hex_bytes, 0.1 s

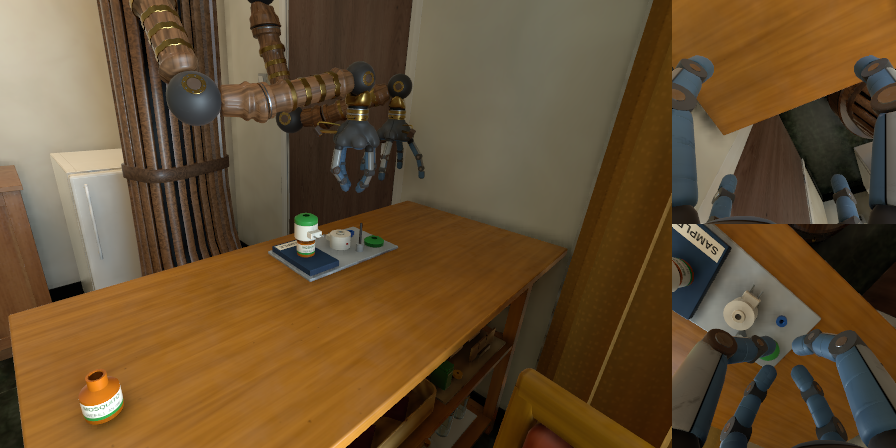R 61 258 993, 0 100 0, 81 0 58, 33, tips 0 -27 179, 27 0 178, 0 26 178, -26 0 178. L 213 271 1271, 0 100 0, -43 0 -90, 195, tips 0 110 179, 110 0 179, 0 -110 179, -110 0 179. Base. Camera 427, 2 36 93, 100 -4 0

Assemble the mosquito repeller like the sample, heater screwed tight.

8027FF81C800800800D3C800800800800800800800800800800800800800800800800800800000800800800800800800800800800800800800800800800
